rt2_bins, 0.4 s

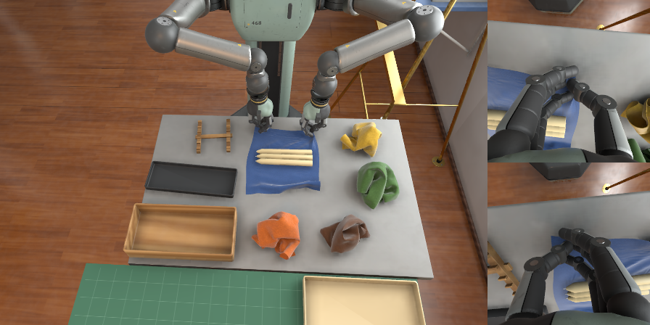R 415 -28 801, -1 7 -100, 1 100 7, 0, tips 0 -2 144, 23 -5 144, 0 10 149, -23 -5 143. L 427 155 800, 0 -7 -100, 1 100 -7, 0, tips 0 6 144, 23 4 143, 0 -11 148, -23 1 144. Base. Camera 1269 -16 1870, -54 -6 -84, -5 100 -4

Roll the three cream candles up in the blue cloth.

0 129 128 127 132 128 128 255 128 121 130 128 133 129 128 132 130 128 133 129 129 128 131 128 128 128 254 128 128 128 128 128 128 128 128 128 128 128 128 128 128 128
